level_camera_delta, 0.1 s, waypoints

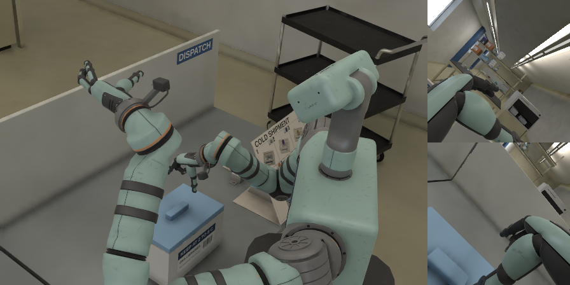R -23 928 1235, -14 99 9, -80 -17 58, 59, tips 13 -10 103, 13 87 105, 6 37 62. L -157 459 942, 0 -8 100, 100 9 0, 81, tips 13 10 103, 18 -89 104, 3 -89 105. Base. Camera 2036, 4 54 84, 100 -7 0

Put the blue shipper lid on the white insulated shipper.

R516478575500501501501t500500500i499502500m500500500 L501500502500500500500 B500500500
